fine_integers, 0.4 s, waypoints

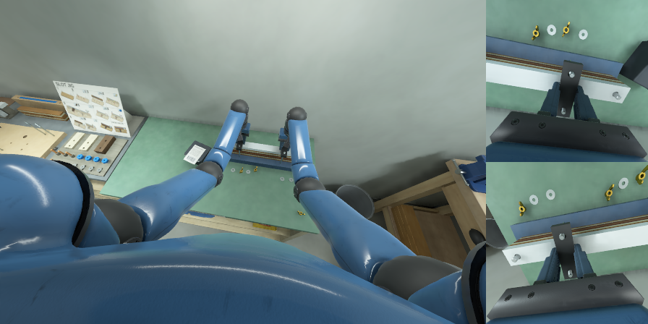R 633 -121 146, 0 0 -100, 1 100 0, 29. L 636 118 148, 0 0 -100, 1 100 0, 29. Base. Camera 98 11 853, 50 9 -86, 17 -99 0
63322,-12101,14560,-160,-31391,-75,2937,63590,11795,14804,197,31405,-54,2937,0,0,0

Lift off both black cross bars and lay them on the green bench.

60855,-10876,19837,2650,-31555,20,0,61463,13810,19537,2862,31265,-61,27,13,4,1
